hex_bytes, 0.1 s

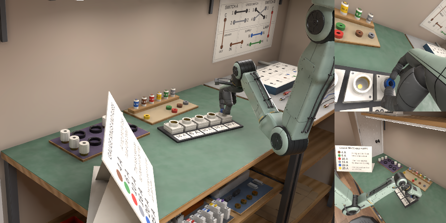R 296 680 1680, 0 100 0, -10 0 99, 10, tips 23 35 129, 24 75 130, 8 54 76, -14 52 67. Base. Camera 723, 3 38 92, 100 -8 0

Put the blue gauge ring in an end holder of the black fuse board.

800800800800800800E967FF7E58017FF819800800800800800800800800800800
